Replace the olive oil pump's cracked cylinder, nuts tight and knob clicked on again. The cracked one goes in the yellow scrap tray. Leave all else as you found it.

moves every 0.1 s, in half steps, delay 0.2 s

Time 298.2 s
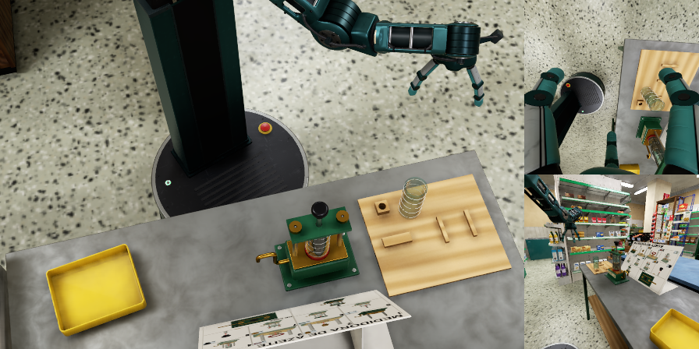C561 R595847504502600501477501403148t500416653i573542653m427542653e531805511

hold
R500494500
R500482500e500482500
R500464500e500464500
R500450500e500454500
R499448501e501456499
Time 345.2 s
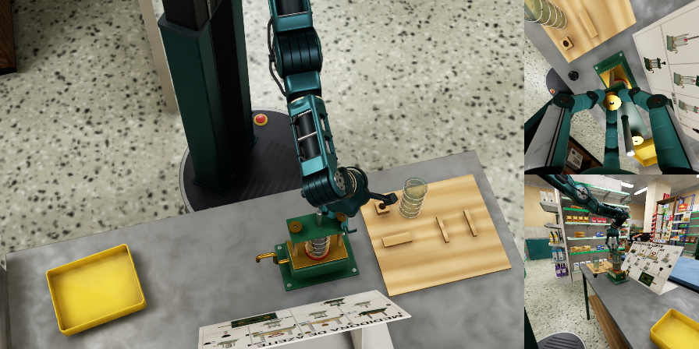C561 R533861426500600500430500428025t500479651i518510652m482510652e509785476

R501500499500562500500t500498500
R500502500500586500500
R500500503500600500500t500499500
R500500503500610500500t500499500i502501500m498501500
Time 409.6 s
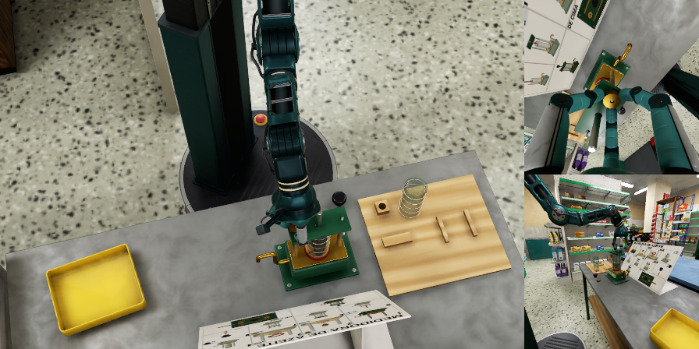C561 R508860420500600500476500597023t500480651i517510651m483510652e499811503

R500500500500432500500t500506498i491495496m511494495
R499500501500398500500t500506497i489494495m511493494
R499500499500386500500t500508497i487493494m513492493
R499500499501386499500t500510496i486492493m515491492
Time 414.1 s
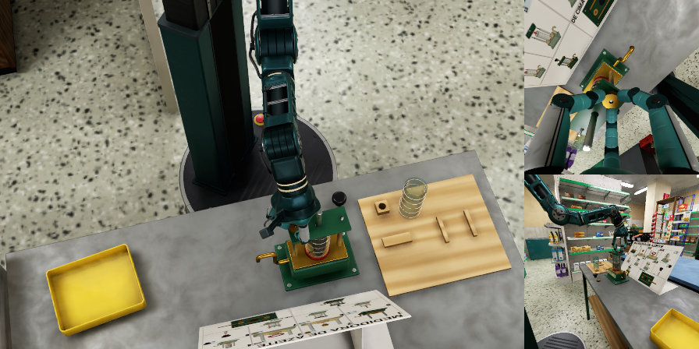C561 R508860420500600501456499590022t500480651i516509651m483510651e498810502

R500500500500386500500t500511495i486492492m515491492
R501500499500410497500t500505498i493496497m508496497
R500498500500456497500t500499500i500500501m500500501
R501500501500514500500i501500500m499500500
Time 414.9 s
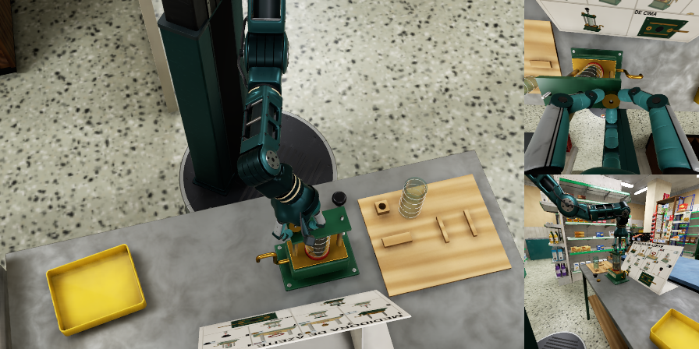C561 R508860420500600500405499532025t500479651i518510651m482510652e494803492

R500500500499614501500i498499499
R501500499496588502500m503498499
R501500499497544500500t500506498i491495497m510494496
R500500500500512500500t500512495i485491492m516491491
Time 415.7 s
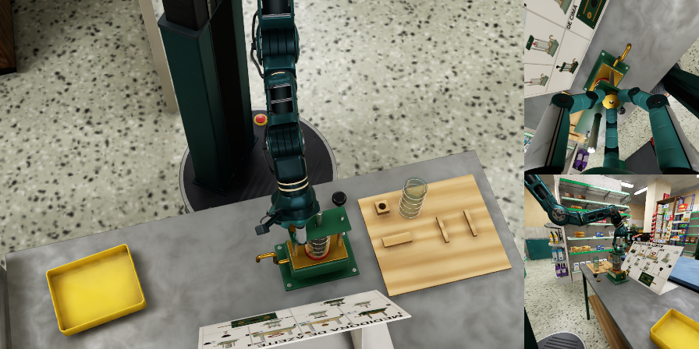C561 R508860420500600500476500597022t500480651i516509651m484509651e499811503

R499500501499388499500i489494494m512493494
R499500501499386499500t500509496i487492493m513492493
R500500500501386499500t500510496i485491492m515491492
R500500500501410499500t500505498i492496496m508496496
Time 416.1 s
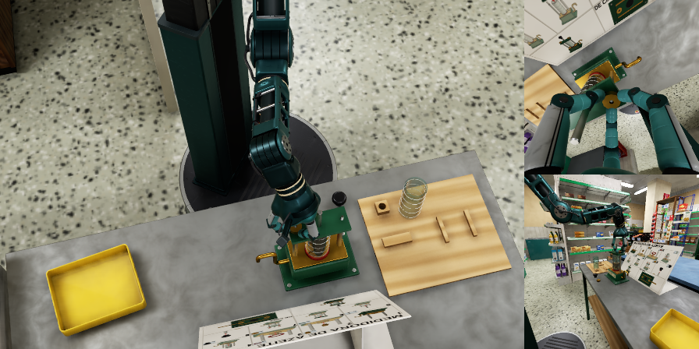C561 R508860420499600500418500558022t500480651i517510651m484509651e495806495

R500498500501456499500t500499500i500500501m500500501
R500498500500514500500i501500500m499500500
R500500500500568500500
R500500503500600500500
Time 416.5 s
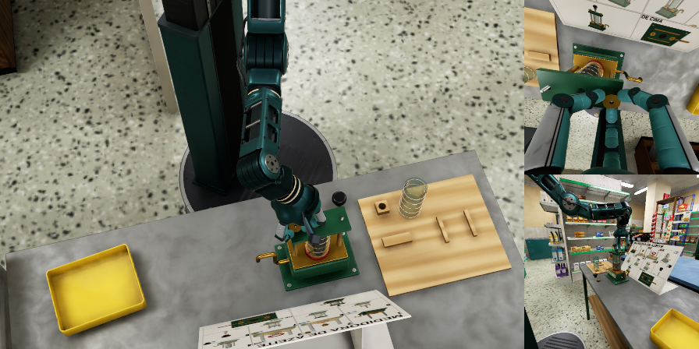C561 R508860420500600500401500512024t500479651i517510652m483510652e494801489

R500500503500612500500
R500500500499614501500
R501500499499614501500
R501500499497588500500t500498501i502501501m500500501
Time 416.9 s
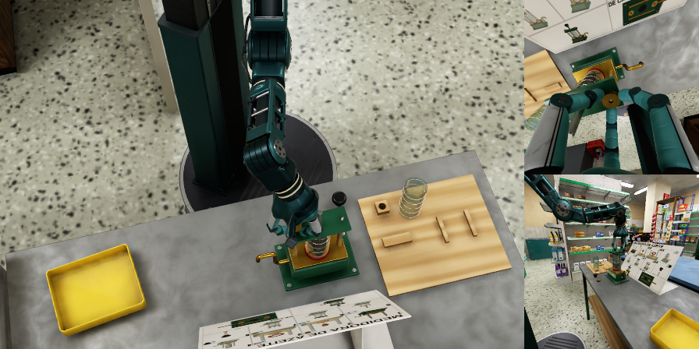C561 R508860421500600501433499574025t500478651i518510651m482510651e497809500

R501500499497544500500t500503499i495497498m506497498
Rt500509497i488493495m513493494
R500500500t500513494i483490490m518490489
R500500500500476500500t500509496i487493493m514492492
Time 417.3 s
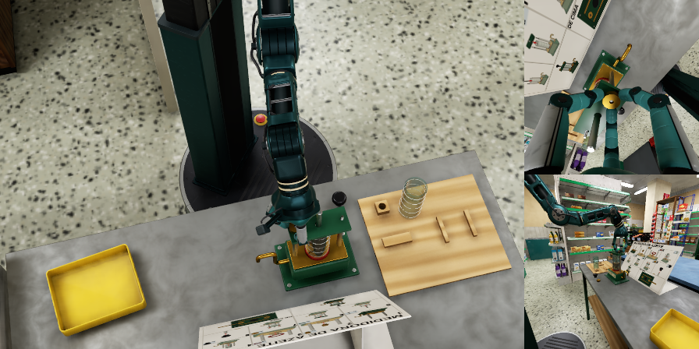C561 R508860420500600500476500597026t500478652i518510651m482510652e499811503

R500500500500432500500t500506497i491495495m511494494
R500498500500400500500m510494495
R500498500500388500500t500507497i490494495m511494494
R501500499500386500500t500509496i488493493m513493493
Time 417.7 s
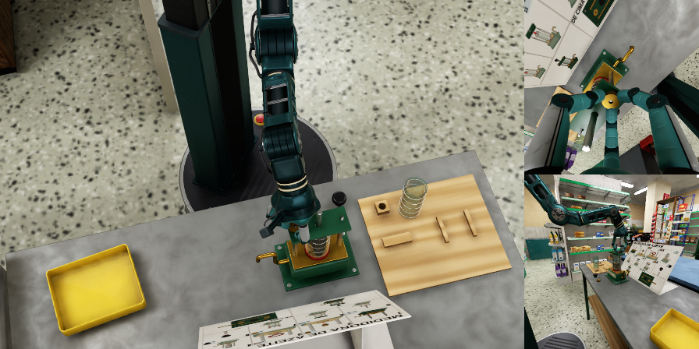C561 R508860421500600500457500590022t500480651i516509651m484509651e498811502

R501500499501384499500t500510495i486492492m515492492
R501498499501410499500t500505498i493496497m508496497
R501498499501456499500t500499500i500500501m500500501
R501498501500514500500m499500500
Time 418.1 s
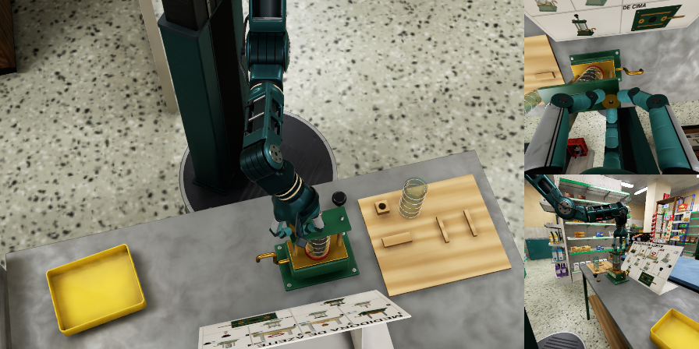C561 R508860420500600500402500521021t500480650i516509650m484509651e494801489

R501500501500568500500m501500499
R501500501500600500500i499500499
R500500500499612501500
R500500500499614501500t500501500
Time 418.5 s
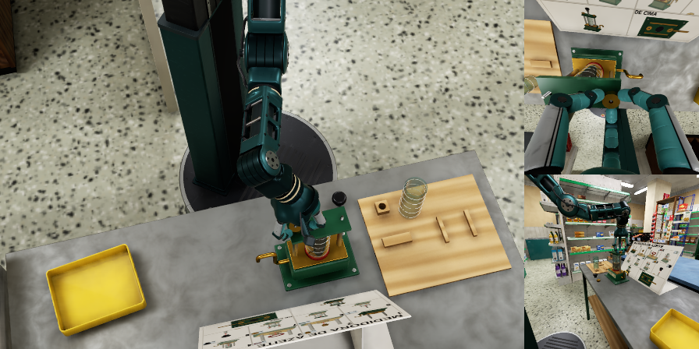C561 R508860420500600501409500541025t500478651i517510652m482510652e495806495

R501500501499614501500
R501500499497590500500i496497498m505497498
R500500497497544500500t500508497i489494495m512493494
R500500500t500510496i486492493m514492493
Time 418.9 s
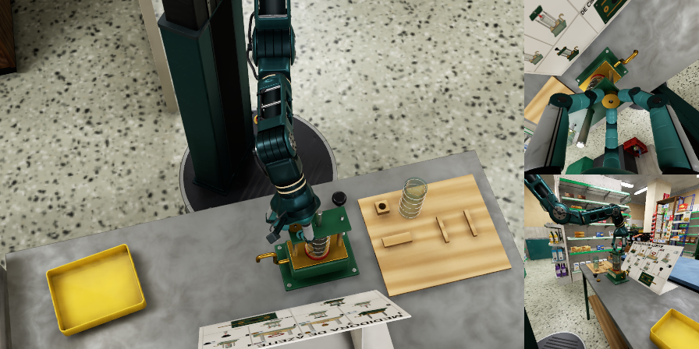C561 R508860421500600501458499591025t500478651i517510651m483510651e498810501

R500500500500502500500t500508497i488493495m511493495
R500500500501478501500t500506497i490494495m510494495
R500500500501432501500
R500500500500398500500
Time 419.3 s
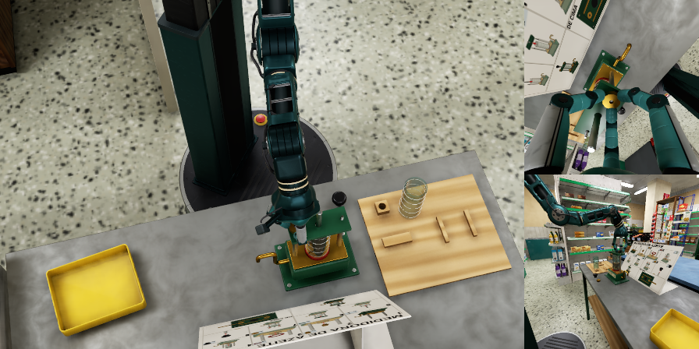C561 R508860420500600500475500597022t500480651i516509651m484509651e499811502

R500500500499388499500t500507497i489493494m511493494
R500500500499386499500t500509496i487492493m513492493
R500500500500386500500t500510496i485491492m514491492
R500500500501410499500t500511495m515491491
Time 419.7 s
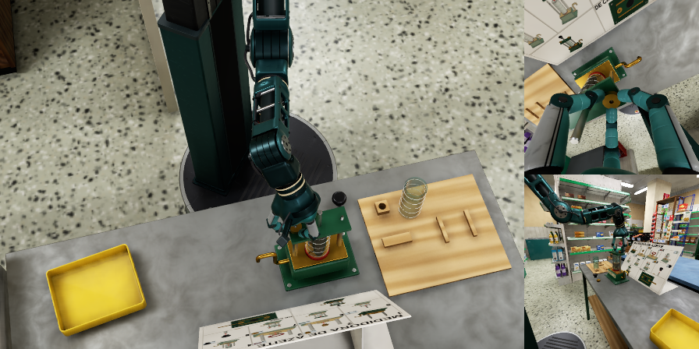C561 R508860420499600500418500558022t500480650i516509651m484509651e495806495

R500498500501454499500m515491492
Rt500508497i487492494m512493494
hold
Ri487492493
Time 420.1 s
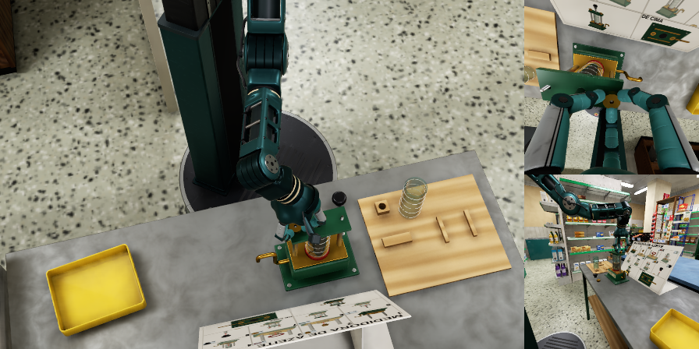C561 R508860420500600500400500509022t500480650i516509651m484509651e494800488

R500500500t500504498i493496497m507496497
R500500500500502500500t500500499i500500499m501500500
R500500500500526500500i500500499m500500499
R500502500500568500500t500501500i499500500m500500499
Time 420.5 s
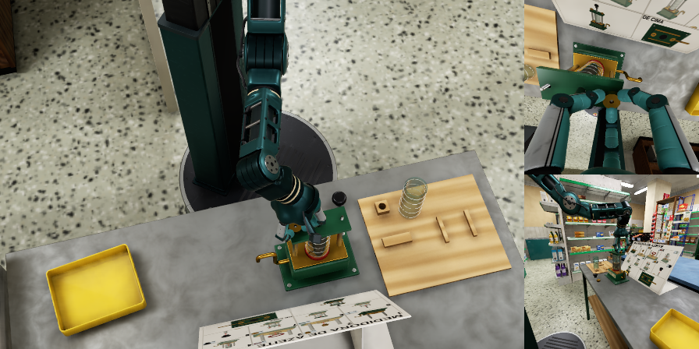C561 R508860420500600500400500510022t500480651i517510651m484509651e494800488

R500502500500600500500t500501500
R501500501499612501500t500497502i501501501m499500501
R501500501499614501500t500501500i496497498m505497499
R501500501499614501500t500505498i492495496m509495496
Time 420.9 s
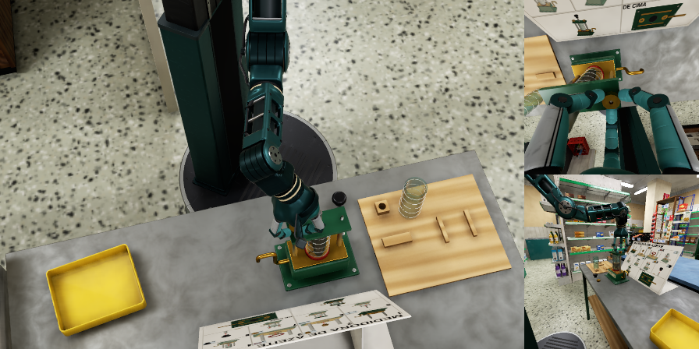C561 R508861420500600501419499558025t500479651i518510652m482510651e496808497

R501500499497588500500t500510496i486492493m514492493
R503498497497544500500t500512495i485491492m515491492
R501498499t500511495m515491492
R501498499500502500500m516491491
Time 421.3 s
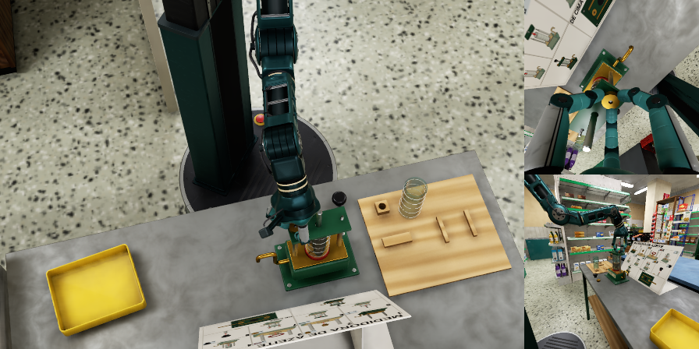C561 R508861420500600500475500597022t500479651i516509651m484509651e499811503

R501498499500476500500
R501498499501432501500
R500500500500398500500
R500500500501386499500
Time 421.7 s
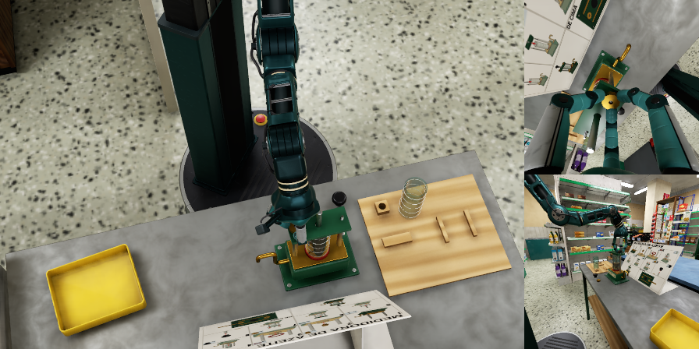C561 R508861420500600500465500594022t500480651i516509651m484509651e498810502

R500498500501386499500
R501500501501386499500
R501498501500412497500t500505498i493496496m508495496
R501498501500456497500t500499500i499500500m501500500
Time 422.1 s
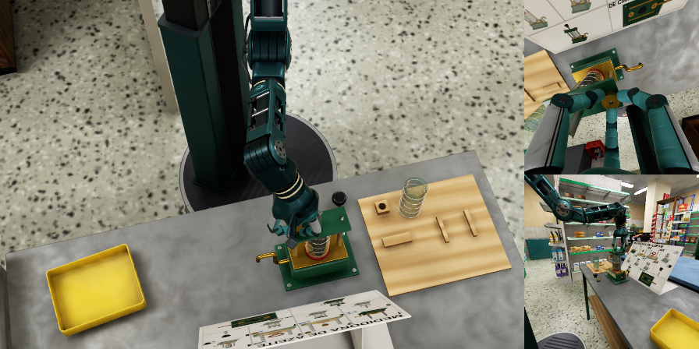C561 R508860420499600500413499549022t500480651i516509651m484509651e495806495

R501498501500514500500i501500500m499500500
R501500501501568501500
R501500501500600500500
R501500501499612501500
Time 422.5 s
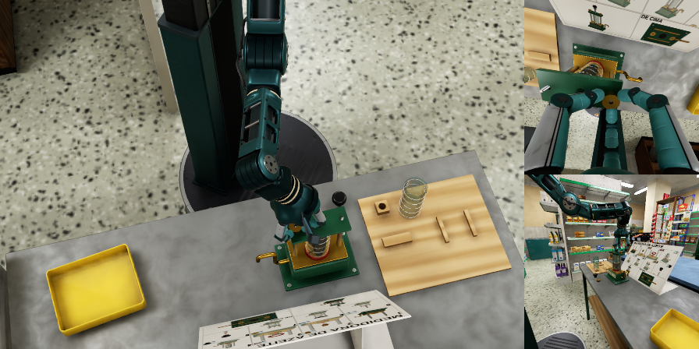C561 R508860420500600500403500523025t500478651i517510651m482510651e494803491

R501500501499614501500i498499499m502499499
R500500500499614501500t500501500
R501500499497590500500t500497501i502501501m502499501
R501498499497544500500t500502500i495497499m504498499
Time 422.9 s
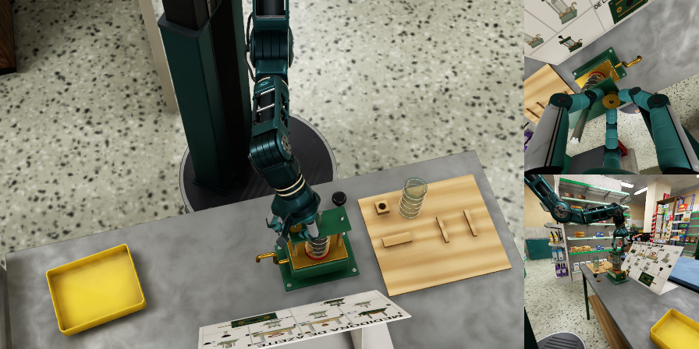C561 R508860420500600501440499580025t500478651i518510651m483510651e497809500

R500498500499512501500t500508497i488493495m511494495
R499500499t500514494i482490490m517490490
R500500497500478500500t500509496i487492493m513492493
R499500499500434500500t500506498i490494495m510494495
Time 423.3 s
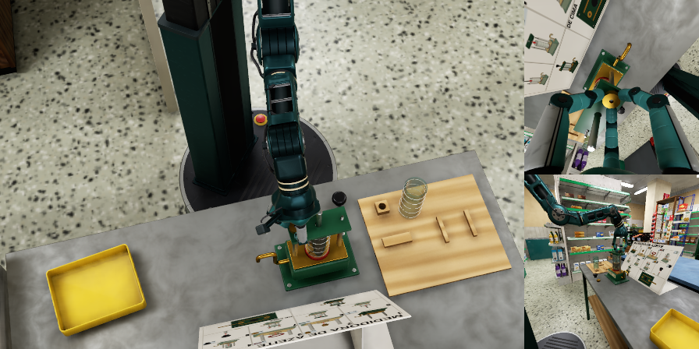C561 R508860421500600500476500597022t500480651i516509651m484509651e499811503

R499500499500400500500t500507497i488493494m512493494
R500500497500386500500t500509496i487492493m513492493
R500500497499384499500t500511495i485491491m515491491
R501500499500384497500
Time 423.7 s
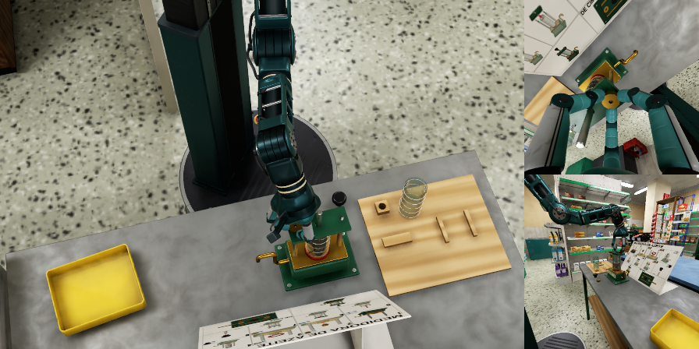C561 R508860421499600501432499573022t500480651i516509651m484509651e496808498

R501498499501410499500t500505498i492496496m508496496
R501498499501456499500t500499500i500500501m500500501
R503500500500514500500i501500500m499500500
R501500501500566500500
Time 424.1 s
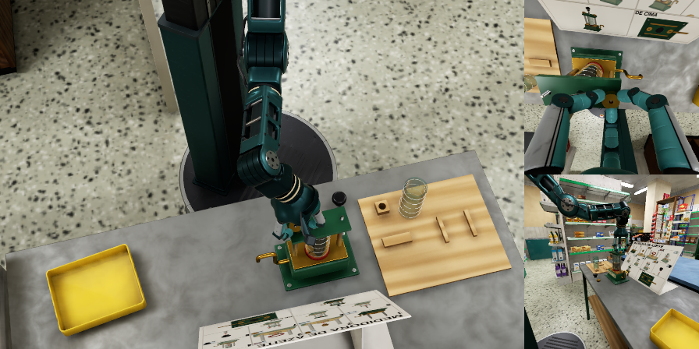C561 R508860420500600500401500512022t500480651i516509651m484509651e494800488

R501500501500600500500
R500500500500612500500
R500500500500614500500
R501500501500614500500
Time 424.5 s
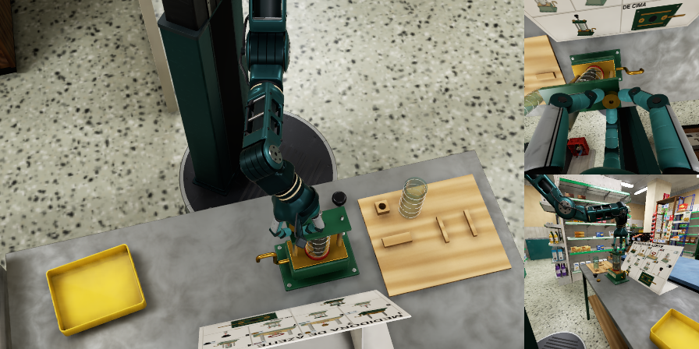C561 R508860420500600500419499558025t500478651i518510652m482510651e496808497

R501500499497588500500t500499501
R501500499499544501500t500505499i492495497m508495497
Rt500511496i485491493m515491493
R500500500500502500500
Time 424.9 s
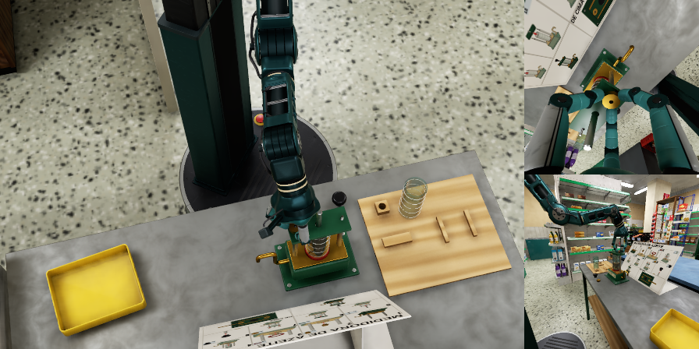C561 R508860420501600500475500597025t500478651i518510651m482510651e499811503

R501500501500476500500t500506497i489494494m511494494
R501500501500432500500
R501500501500398500500
R500500500500388500500t500507497i489494494m511494494
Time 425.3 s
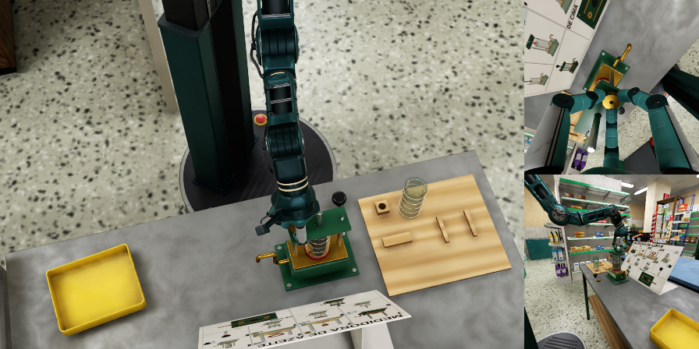C561 R508860420500600500471500596022t500480651i516509651m484510651e499811502

R500500500500386500500t500509496i486492493m513493493
R500500500500386500500t500510496i485491492m515492492
R500500500500410497500t500505498i492496496m508496496
R500500500500456497500t500499500i500500501m500500501
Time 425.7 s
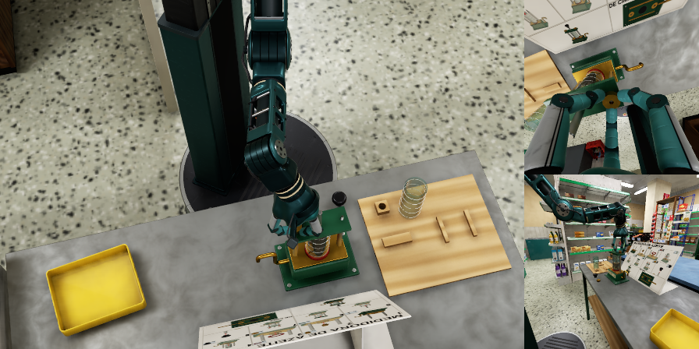C561 R508860420499600500408499539022t500480651i516509651m484509651e494803491

R500500500500514500500i501500500m499500500
R499500501501568501500
R500500503500602500500m501499499
R501500501500612500500
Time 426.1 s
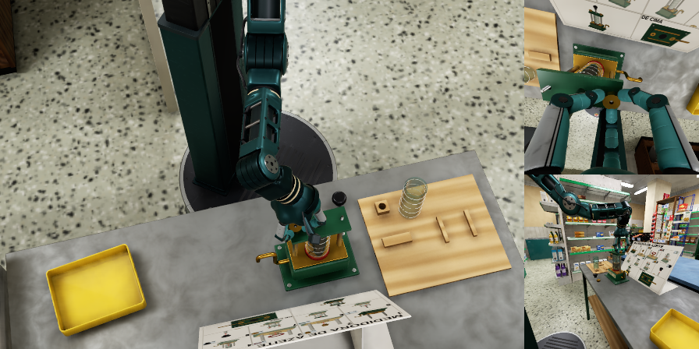C561 R508860420500600500403500522025t500479651i518510652m482510652e494803491

R501500499499614501500i499499500
R501500499499614501500
R500500500497590500500t500497501i502501501m502499501
R501498499497544500500t500502500i495497498m504498499
